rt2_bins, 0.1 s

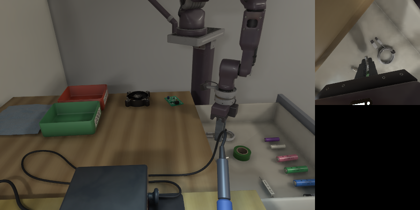R 312 245 681, 0 -1 -100, -100 -9 0, 10. Camera 951 466 1163, -69 -54 -48, -60 80 -3

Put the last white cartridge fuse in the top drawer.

0 128 128 122 128 128 128 255
